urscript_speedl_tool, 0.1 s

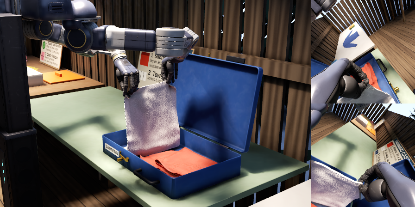R 49 390 1677, -4 100 7, -46 -9 88, 0, tips 16 47 121, 22 59 126, 4 51 122, -13 51 122, -28 52 109. L -126 408 1555, 1 99 -10, -60 9 80, 0, tips 15 -47 121, 23 -51 125, 4 -52 124, -12 -48 122, -28 -50 109. Base. Camera 716, 0 28 96, 100 1 0

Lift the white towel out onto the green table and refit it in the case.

speedl(in_tool([0.000, 0.000, 0.000, 0.00, 0.00, 0.00]), a=5) # right
rq_move(255) # right
set_thumb([0.000, 0.000, 0.000]) # right
set_index([0.000, 0.000, 0.000]) # right
set_middle([0.000, 0.000, 0.000]) # right
set_ring([0.000, 0.000, 0.000]) # right
set_little([0.000, 0.000, 0.000]) # right
speedl(in_tool([0.000, 0.000, 0.000, 0.00, 0.00, 0.00]), a=5) # left
rq_move(255) # left
set_thumb([0.000, 0.000, 0.000]) # left
set_index([0.000, 0.000, 0.000]) # left
set_middle([0.000, 0.000, 0.000]) # left
set_ring([0.000, 0.000, 0.000]) # left
set_little([0.000, 0.000, 0.000]) # left
set_base([0.000, 0.000, 0.00])
